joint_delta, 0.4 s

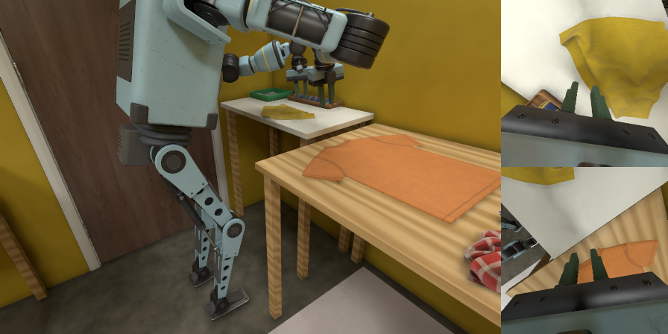R joints 76 51 -72 116 61 -87 -8, 447 -233 902, 18 1 -98, 92 -35 16, 23. L joints 65 -5 -45 71 26 -103 -100, 537 -4 877, 12 -1 -99, -56 82 -7, 24. Torso joints 476. Base. Camera -293 -889 1127, 46 77 -44, 84 -54 -6

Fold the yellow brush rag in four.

L483536555520483479608500 B500500500
